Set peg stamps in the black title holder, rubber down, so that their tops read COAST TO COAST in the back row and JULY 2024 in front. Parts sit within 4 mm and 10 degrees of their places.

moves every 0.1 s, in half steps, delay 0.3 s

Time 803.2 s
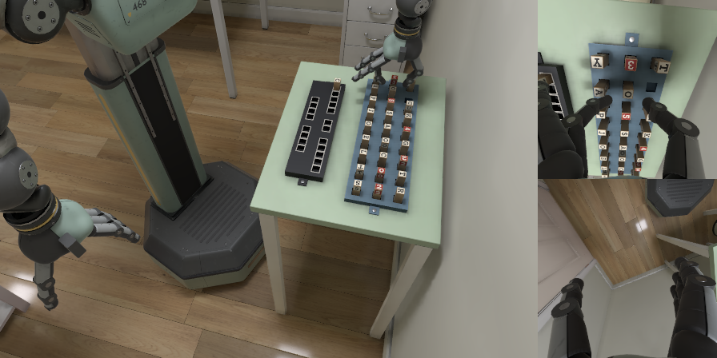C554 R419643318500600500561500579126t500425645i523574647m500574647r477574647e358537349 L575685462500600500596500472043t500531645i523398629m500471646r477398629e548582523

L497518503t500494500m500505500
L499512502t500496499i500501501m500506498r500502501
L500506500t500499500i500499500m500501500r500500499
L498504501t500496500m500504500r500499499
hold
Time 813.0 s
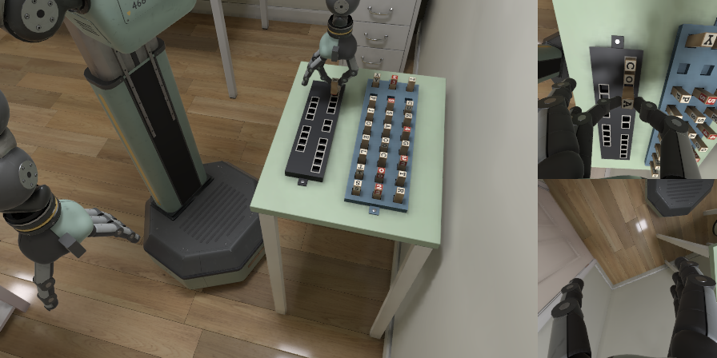C554 R419643318500600500561500579126t500425645i523574647m500574647r477574647e358536349 L535683463499600501596501471013t500516644i523422645m500486646r477423645e546582529

L498514501
L499516502
L501514502
L500512500
L498508501
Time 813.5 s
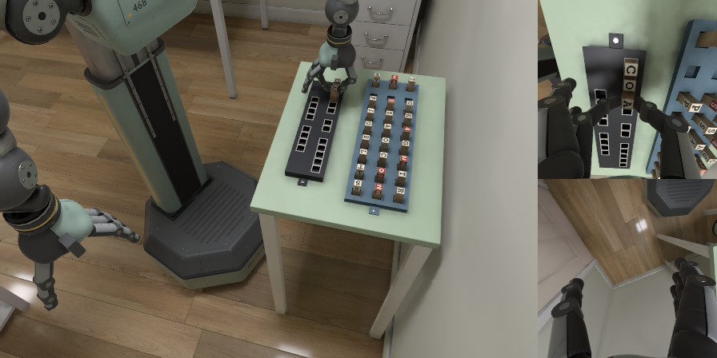C554 R419643318500600500561500579126t500425645i523574647m500574647r477574647e358537349 L535689464499600500596501471013t500516644i523422645m500486646r477423645e546585528

L497504503
hold
L499500502
hold
Lt500495499m500509497
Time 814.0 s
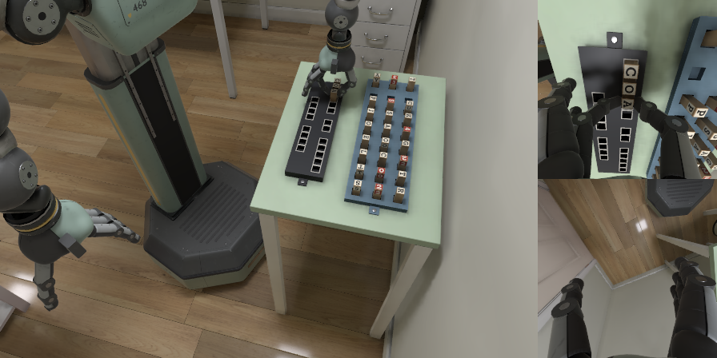C554 R419643318500600500561500579126t500425645i523574647m500574647r477574647e358537349 L535692464499600500596501470012t500516644i523422645m500486646r477423645e547586528

Lt500498500m500503499
L499502502t500501500m500499500
hold
Lm500499500
Lt500501500m500499500
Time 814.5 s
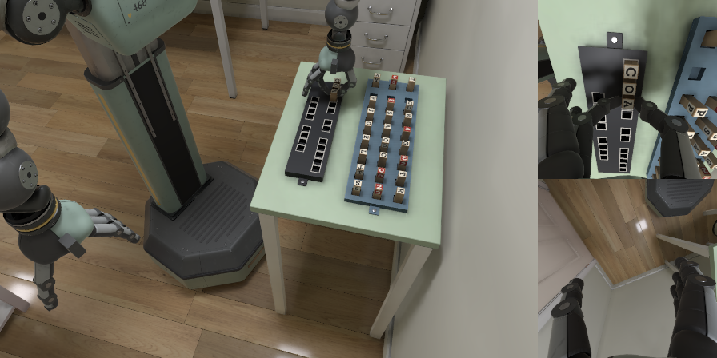C554 R419643318500600500561500579126t500425645i523574647m500574647r477574647e358537349 L535692464499600500596501471014t500517645i523422645m500486646r477423645e547586528

Lt500503500i500498499m500496500r500498499
L501498502t500508500i500491495m500492500r500491496
L500492500t500511500i500484491m500489500r500484491
L500478500t500511500i500484490m500489500r500486492
L500466500i500489493r500487492
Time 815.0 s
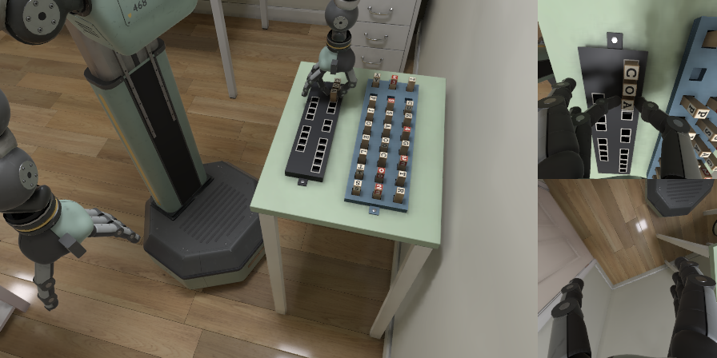C554 R419643318500600500561500579126t500425645i523574647m500574647r477574647e358537349 L535692464499600500596501470019t500519645i523421644m500483646r477422644e547587528

L509458494i500492494r500491493
L523456486i500494496r500492494
L540470471i500495496r500496496
L557486458i500496497e509484454
L569496449499498498500r500496497
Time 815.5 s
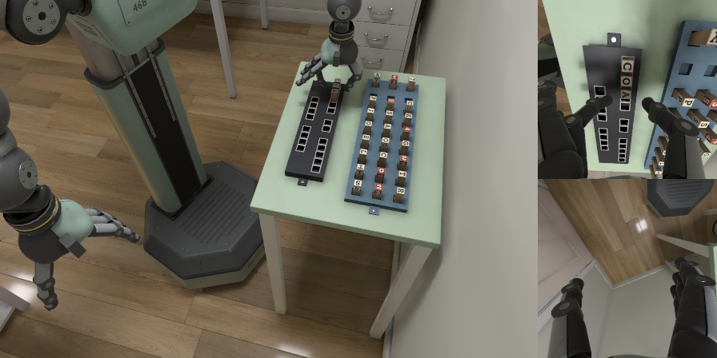C554 R419643318500600500561500579126t500425645i523574647m500574647r477574647e358537349 L536685462499600500596501470042t500531645i523403633m500471646r477402633e546584529

L576500443r500498498
L574504445r500496496
L571504448r500498498
L561506457
L547508467
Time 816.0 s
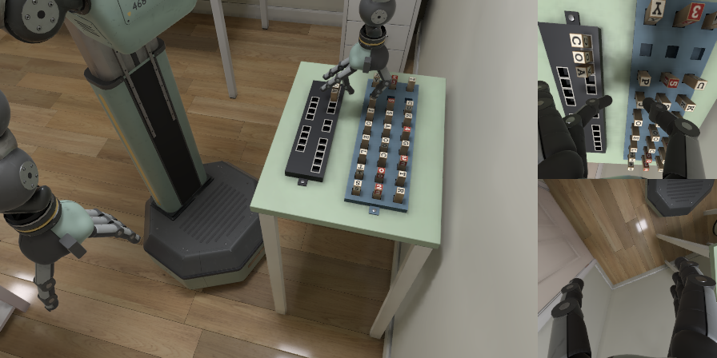C554 R419643318500600500561500579126t500425645i523574647m500574647r477574647e358537349 L554682449499600500596501471043t500531645i523397629m500470646r477399631e548581518

L529510478
L516510490
L506506498499498498500
hold
L499498502499500498500
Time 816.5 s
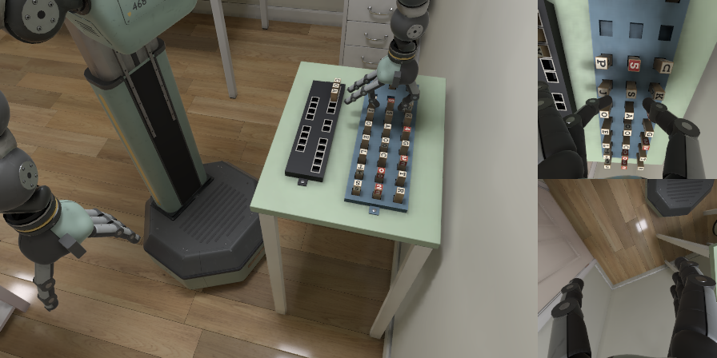C554 R419643318500600500561500579126t500425645i523574647m500574647r477574647e358537349 L567684440499600500596501471043t500531645i523398629m500470646r477397629e549582505

hold
L499500502t500499500
L501508502t500495500m500504500
L501516502t500492500m500508500
L501522502t500489500m500511500
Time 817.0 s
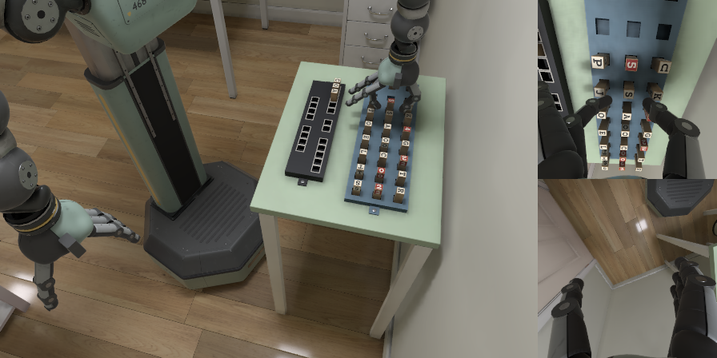C554 R419643318500600500561500579126t500425645i523574647m500574647r477574647e358537349 L568685439500600500596500472043t500531645i523398629m500470646r477397629e549583504

L499522502t500489500m500511500
L499516502t500495500m500504500
L501510502t500497499i500502501m500505499r500502502
L499508502t500499500i500500499m500500501r500500501
Lt500496501i500499499m500503501
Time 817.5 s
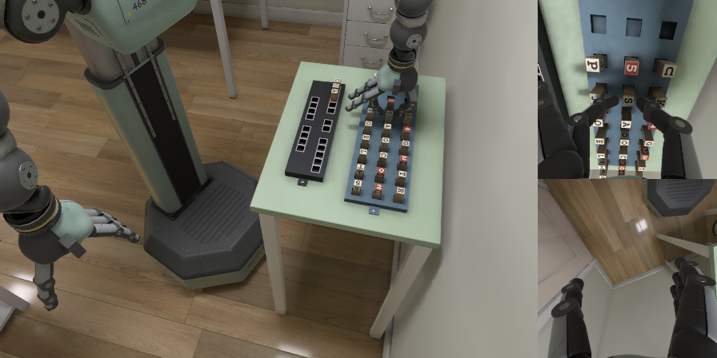C554 R419643318500600500561500579126t500425645i523574647m500574647r477574647e358537349 L568690439500600500596500472024t500522645i523398629m500480646r477397629e549585503

Lm500503501
Lt500499500m500503499
L501488502t500496498i500503503m500508497r500501500
L501476502t500493497i500506505m500512495r500504503e499484498
L499458502t500492497i500506505m500512496r500507505e498474501
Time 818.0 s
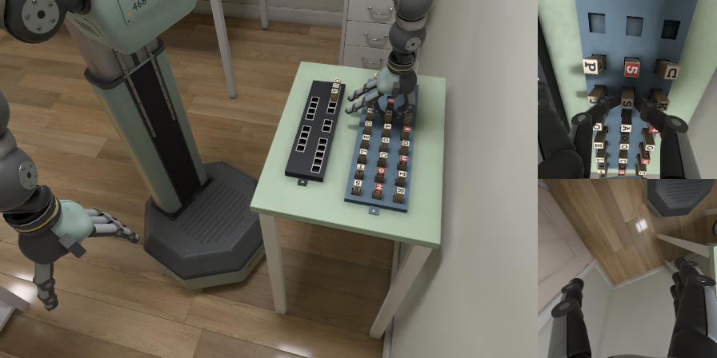C554 R419643318500600500561500579126t500425645i523574647m500574647r477574647e358537349 L568692439500600500596500472016t500517645i523397629m500484647r477398630e549586503

L497446503t500492497i500506505r500506505
L488438509i500506505r500504503
L475440515t500492497i500507505
L455458526i500507505r500501501
L439480535i500507504e497478536
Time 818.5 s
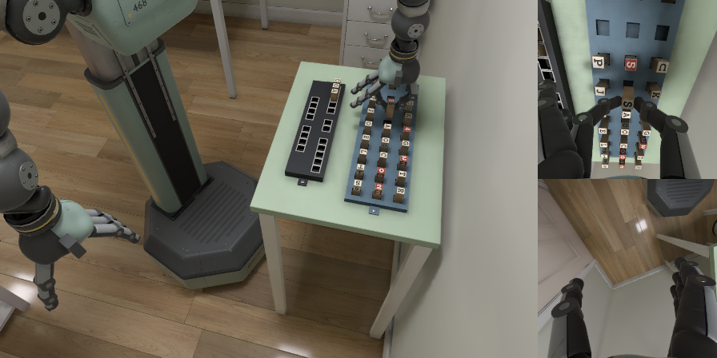C554 R419643318500600500561500579126t500425645i523574647m500574647r477574647e358537349 L568682439501600500596499472013t500517645i523404634m500486646r477409639e549582504

L426494542i500507504r500501501e496474538
L421498544i500506504m500512495e496488538
L419502546i500506503e496502538
L423506545e496506532
L437508535
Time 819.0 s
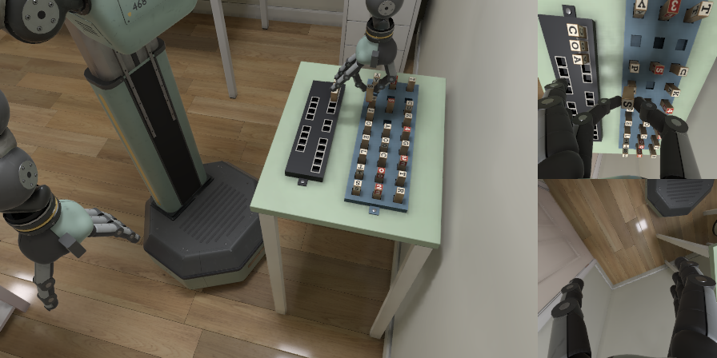C554 R419643318500600500561500579126t500425645i523574647m500574647r477574647e358537349 L553675447501600499596499472013t500516644i523414641m500486646r477410640e548575514

L447510528i500503501
L466512519
L480512511
L491508506
hold
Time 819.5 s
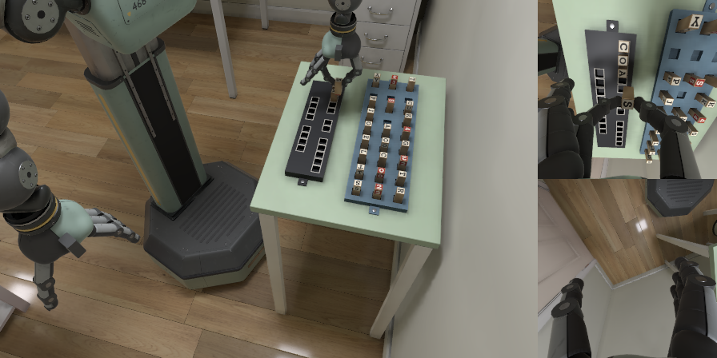C554 R419643318500600500561500579126t500425645i523574647m500574647r477574647e358537349 L535677457501600500596499472012t500516644i523420644m500486646r477412641e547576523

hold
hold
L499506502501500502500
L499518502
L499528502
L499534502
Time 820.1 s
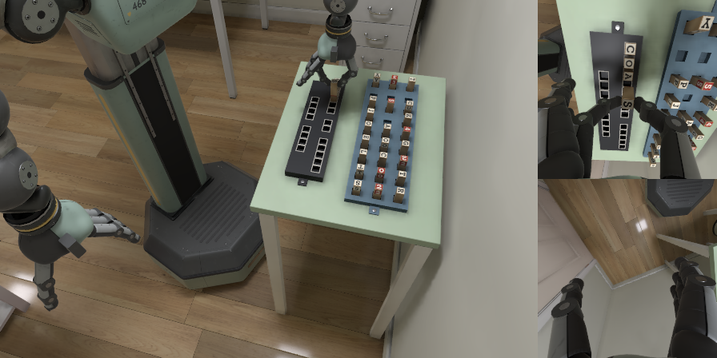C554 R419643318500600500561500579126t500425645i523574647m500574647r477574647e358537349 L533679458500600500596500472012t500516644i523421645m500486646r477412641e547577523

L499530502
L499524502
L499518502
L499516502
L499514502
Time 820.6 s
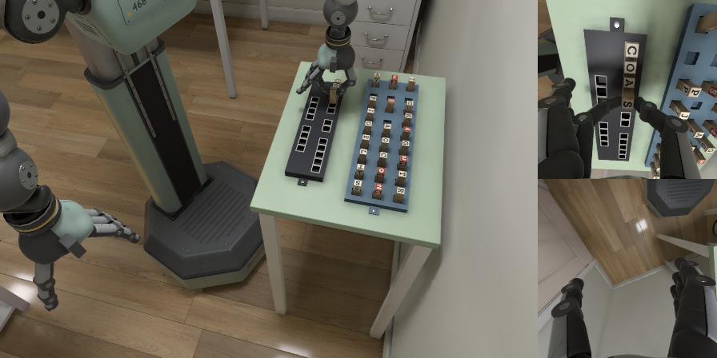C554 R419643318500600500561500579126t500425645i523574647m500574647r477574647e358537349 L533686458499600500596501472012t500516644i523421645m500486646r477412641e548581522

L499514502
L499512502
L499508502
L501504502
hold
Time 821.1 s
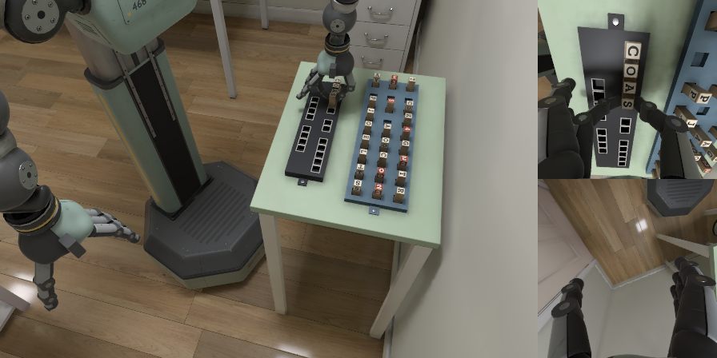C554 R419643318500600500561500579126t500425645i523574647m500574647r477574647e358537349 L533691458499600500596501472012t500516644i523421645m500486646r477412641e548584521

hold
hold
L498500501t500496499m500506498r500499500
Lt500499500m500501500
L499500502t500501500m500499500
hold
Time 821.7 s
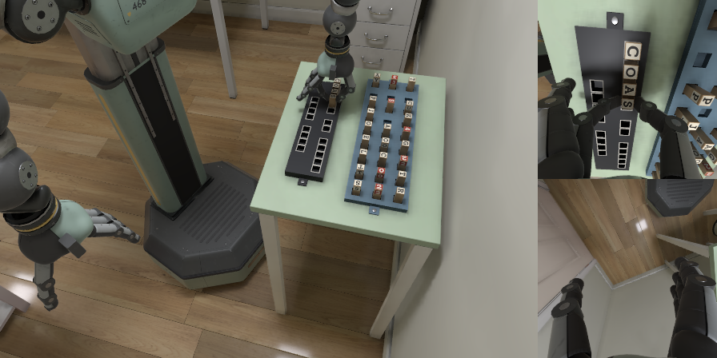C554 R419643318500600500561500579126t500425645i523574647m500574647r477574647e358537349 L533692458499600500596501472012t500516644i523421645m500486646r477412641e548585521

Lt500501500m500499500
Lt500502500
L499498502t500505500i500498499m500495500
L499494502t500510500i500488494m500491500r500493495
L501480502t500511500i500483490m500488500r500489492e499482498
L502464501t500509500i500484490m500490500r500489492e499476502
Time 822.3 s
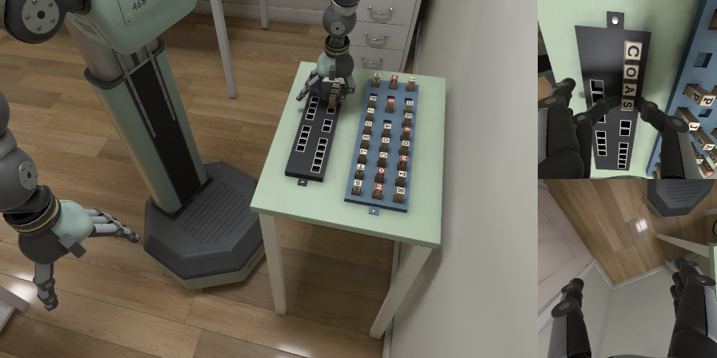C554 R419643318500600500561500579126t500425645i523574647m500574647r477574647e358537349 L533692458499600500596501472016t500518645i523421645m500484646r477412640e548585521

L511456503i500488491r500492493
L525458508t500503500i500492493
L545472513i500495495r500497497
L562486515i500497497
L579494518
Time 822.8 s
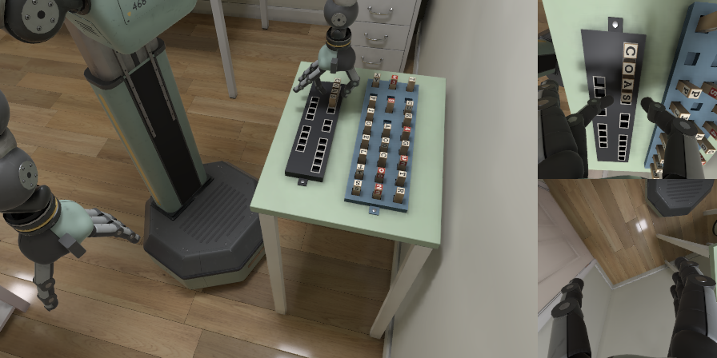C554 R419643318500600500561500579126t500425645i523574647m500574647r477574647e358537349 L534687458499600500596500472039t500529645i523405635m500472647r477401633e548581522

L584498521i500499500
L589498522
L588498520e500494500
L588502520i500501500e502494491
L586504521499500498500
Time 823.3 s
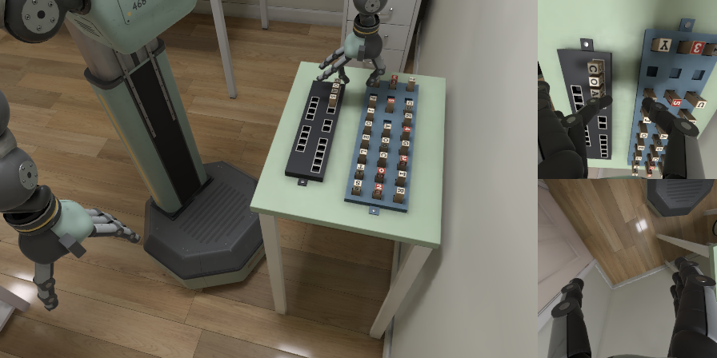C554 R419643318500600500561500579126t500425645i523574647m500574647r477574647e358537349 L552682462499600500596501472043t500531645i523398629m500471647r477401633e546579528

L586504521i500499499
L579504518i500498498
L567506518
L551508513i500496496
L534508510i500496496
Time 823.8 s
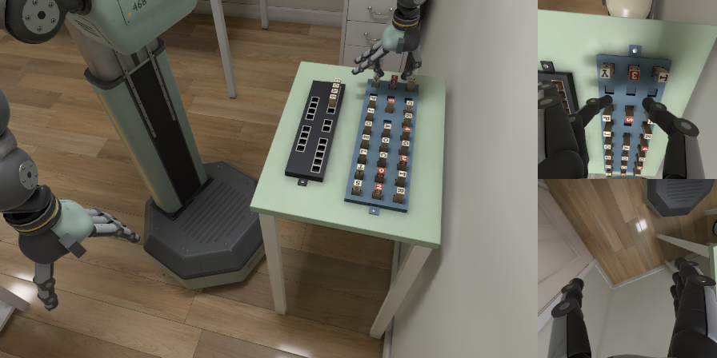C554 R419643318500600500561500579126t500425645i523574647m500574647r477574647e358537349 L574682467499600500596501472043t500531645i523401632m500471647r477401633e546579527

L518506504
L507504502
hold
hold
hold
